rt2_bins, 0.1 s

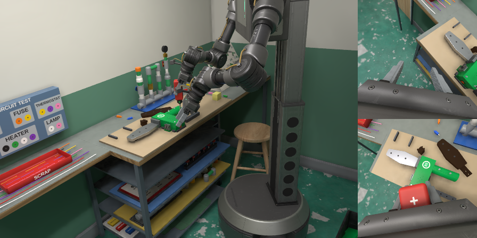R 481 -5 228, 48 -4 -88, -8 -100 1, 42. L 478 290 188, 58 0 -81, 0 -100 0, 69. Base. Camera 455 1618 797, 1 -91 -41, -100 2 -8

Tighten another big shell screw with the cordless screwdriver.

0 128 128 128 128 128 128 181 128 128 128 128 128 128 94 128 128 128
